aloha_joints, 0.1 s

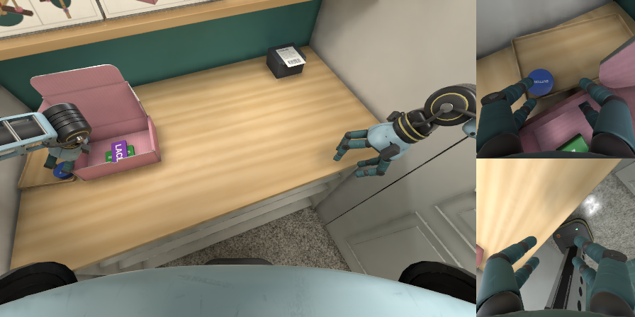R joints 44 87 -55 119 -79 69 -33, 388 -291 116, 3 36 -93, -49 -81 -33, 54, tips 19 -35 131, 19 35 131, -19 35 131, -19 -35 131. L joints 93 73 -121 106 -132 81 36, 438 498 57, 11 59 -80, 99 -16 2, 66, tips 18 43 131, 19 -40 131, -19 -39 131, -19 44 131. Torso joints 759. Base. Head 0 60. Camera 121 1 583, 50 0 -86, 0 -100 0
[1.623, 1.281, -2.119, 1.844, -2.300, 1.411, 0.635, 0.60, 0.018, 0.043, 0.131, 0.019, -0.040, 0.131, -0.019, -0.039, 0.131, -0.019, 0.044, 0.131, 0.772, 1.515, -0.968, 2.081, -1.385, 1.201, -0.576, 0.48, 0.019, -0.035, 0.131, 0.019, 0.035, 0.131, -0.019, 0.035, 0.131, -0.019, -0.035, 0.131, 0.759, 0.000, 0.000, 0.000, -0.001, 1.040]

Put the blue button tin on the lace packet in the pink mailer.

[1.685, 1.308, -2.142, 1.909, -2.295, 1.465, 0.636, 0.64, 0.017, 0.047, 0.131, 0.019, -0.036, 0.131, -0.019, -0.036, 0.131, -0.019, 0.032, 0.131, 0.770, 1.519, -0.970, 2.085, -1.386, 1.195, -0.576, 0.48, 0.018, -0.035, 0.131, 0.019, 0.035, 0.131, -0.019, 0.035, 0.131, -0.019, -0.035, 0.131, 0.760, 0.000, 0.000, 0.001, -0.001, 1.039]
